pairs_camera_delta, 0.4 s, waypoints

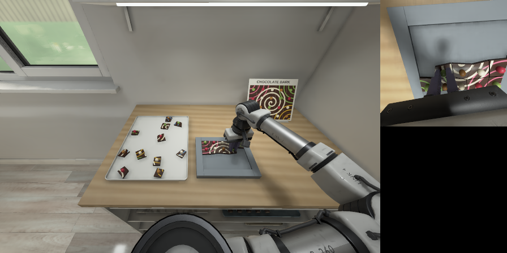R 207 106 613, -1 74 67, -99 11 -13, 13. Base. Head -8 42. Camera 534, 0 -74 -67

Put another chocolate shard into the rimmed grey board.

position x=+0 y=+1 z=+1 grip=+12 | base forward=+0 left=+0 turn_left=+0.0
